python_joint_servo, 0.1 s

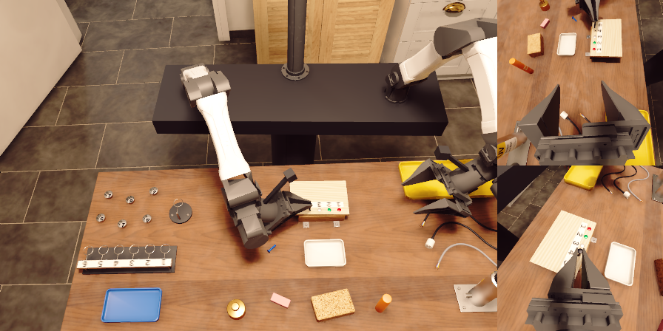R joints 22 54 70 52 39 94, 447 31 79, -26 74 -63, 94 33 1, 9. L joints -18 29 94 61 45 81, 455 270 144, 17 -69 -71, -98 -20 -4, 75. Camera 937 -18 1008, -54 -10 -83, -6 100 -7
right.servo_j([0.388, 0.948, 1.223, 0.906, 0.678, 1.647])
right.gripper.move(0.009)
left.servo_j([-0.314, 0.504, 1.647, 1.062, 0.786, 1.406])
left.gripper.move(0.075)

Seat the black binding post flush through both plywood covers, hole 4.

right.servo_j([0.392, 0.963, 1.223, 0.896, 0.705, 1.652])
right.gripper.move(0.000)
